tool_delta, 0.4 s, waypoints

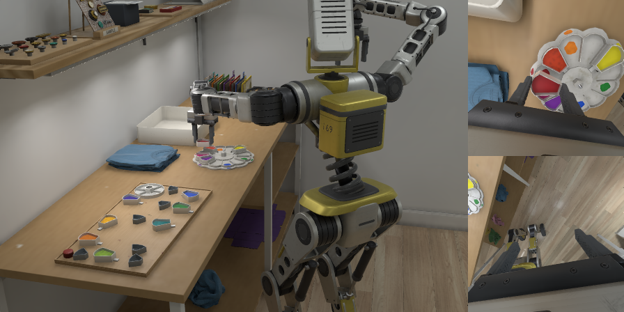R 425 434 2085, 0 100 0, 88 0 47, 110. L -135 738 2090, 0 100 0, 95 0 -33, 55. Base. Camera 1588, -1 36 93, 100 2 0

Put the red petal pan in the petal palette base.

R500500500 L500500527500500500495 B501500500
